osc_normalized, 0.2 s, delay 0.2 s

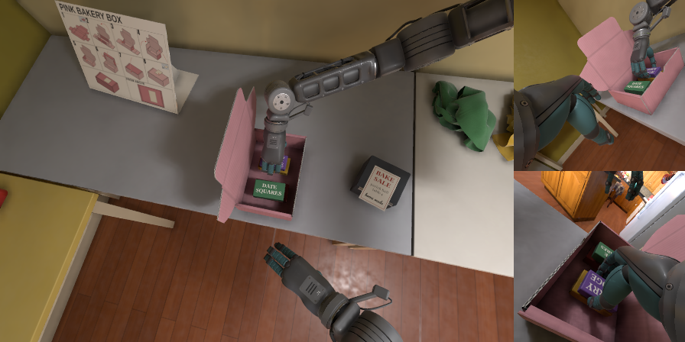R 587 8 828, 1 0 -100, 3 100 0, 44, tips 16 14 124, 21 74 125, 4 74 125, -13 73 121. L 510 293 934, 32 -18 -93, -80 47 -37, 77, tips 15 -1 125, 21 -92 126, 4 -93 126, -13 -93 122. Base. Camera 541 273 1545, 14 -29 -95, -98 -18 -9

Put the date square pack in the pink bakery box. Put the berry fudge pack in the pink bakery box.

[0.000, 0.000, 0.000, 0.000, 0.000, 0.000, -0.06, 0.000, -0.036, 0.001, 0.000, 0.034, 0.002, 0.000, 0.033, 0.001, 0.000, 0.026, 0.000, 0.000, 0.000, 0.000, 0.000, 0.000, 0.000, -0.59, 0.000, 0.000, 0.000, 0.000, 0.000, 0.000, 0.000, 0.000, 0.000, 0.000, 0.000, 0.000, 0.000, 0.000, 0.000]
